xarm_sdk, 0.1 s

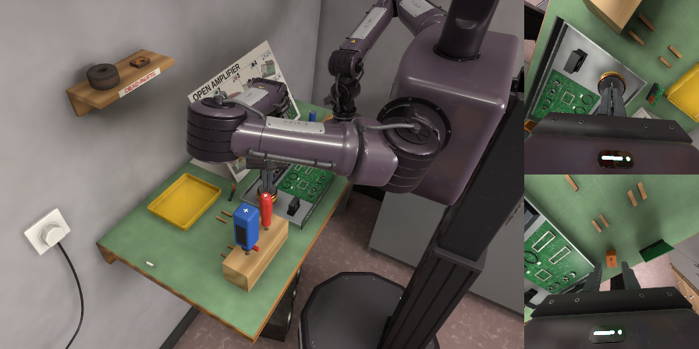R 272 -162 51, -13 8 -99, -50 -86 0, 36. L 398 93 71, 0 0 -100, 87 50 0, 2. Base. Camera 33 731 804, 37 -62 -69, -86 -51 -1
right.set_servo_cartesian([272.2, -162.4, 50.6, -179.8, 8.6, -30.1])
right.set_gripper_position(275)
left.set_servo_cartesian([397.8, 92.7, 70.7, -179.9, -0.3, 119.7])
left.set_gripper_position(17)
base.move(0.0, 0.0, 0.0)

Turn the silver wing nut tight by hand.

right.set_servo_cartesian([272.3, -162.4, 50.7, -179.8, 8.7, -30.1])
left.set_servo_cartesian([398.3, 93.1, 70.1, -179.9, -0.1, 96.2])
left.set_gripper_position(2)
base.move(-0.1, -0.1, 0.0)
